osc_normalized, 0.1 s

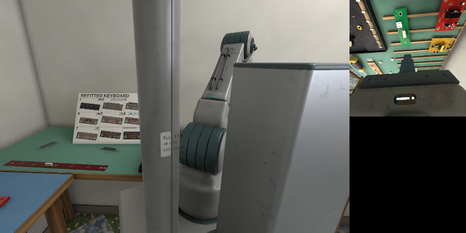R 405 -509 94, -10 -25 -96, 93 -37 0, 0. Base. Camera -277 202 445, 90 -32 -30, -34 -94 1

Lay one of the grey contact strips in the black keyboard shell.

[-0.020, -0.106, -0.007, 0.016, -0.008, 0.014, 0.99, 0.000, 0.000, 0.000]
